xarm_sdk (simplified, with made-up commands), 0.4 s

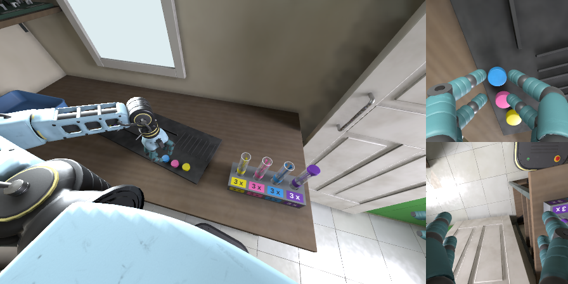R 327 -384 251, 0 0 -100, 0 100 0, 112, tips 19 -66 131, 19 66 131, -19 66 131, -19 -66 131. L 306 356 65, 0 0 -100, 95 -30 0, 26, tips 18 21 131, 19 -21 131, -19 -21 131, -19 21 131. Base. Head 26 53. Camera 118 32 564, 53 26 -80, 44 -90 0
right.set_servo_cartesian([327.2, -384.5, 250.8, 180.0, -0.2, -180.0])
right.set_gripper_position(850)
right.move_thumb(18.6, -65.8, 131.2)
right.move_index(18.6, 65.7, 131.2)
right.move_middle(-18.6, 65.7, 131.2)
right.move_ring(-18.6, -65.7, 131.2)
left.set_servo_cartesian([305.5, 356.1, 65.5, -179.9, 0.0, 72.6])
left.set_gripper_position(200)
left.move_thumb(18.4, 21.2, 131.4)
left.move_index(18.6, -21.4, 131.2)
left.move_middle(-18.6, -21.4, 130.9)
left.move_ring(-18.6, 21.3, 131.0)
base.move(0.0, 0.0, 0.0)
head.move(26.0, 53.4)

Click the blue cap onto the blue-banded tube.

right.set_servo_cartesian([327.0, -384.6, 250.9, 179.9, -0.1, -180.0])
left.set_servo_cartesian([305.3, 355.9, 40.7, -179.9, 0.0, 72.6])
left.set_gripper_position(197)
left.move_thumb(18.4, 21.0, 131.7)
left.move_index(18.6, -21.6, 131.2)
left.move_middle(-18.6, -21.7, 131.0)
left.move_ring(-18.6, 21.8, 131.3)
base.move(0.0, -0.2, 0.0)
